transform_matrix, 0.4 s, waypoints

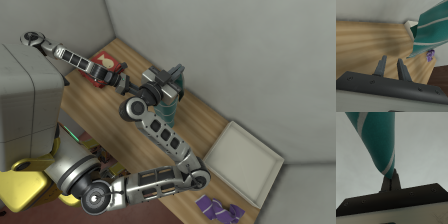R 489 -160 1247, 98 0 -18, 0 100 4, 2. L 439 7 941, 40 -73 -55, -63 -66 41, 30. Base. Camera 216 -298 1653, 31 17 -94, 64 -77 8
right matrix: -0.176 0.002 0.984 0.489 0.037 0.999 0.004 -0.160 -0.984 0.037 -0.176 1.247; gripper: 0.002
left matrix: 0.663 -0.633 0.399 0.439 -0.188 -0.657 -0.730 0.007 0.724 0.410 -0.555 0.941; gripper: 0.030
base: 0.000 0.000 0.000

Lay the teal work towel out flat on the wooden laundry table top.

right matrix: -0.176 0.003 0.984 0.489 0.037 0.999 0.003 -0.160 -0.984 0.037 -0.176 1.246; gripper: 0.003
left matrix: 0.406 -0.837 0.366 0.453 -0.247 -0.486 -0.838 0.004 0.880 0.250 -0.405 0.923; gripper: 0.034
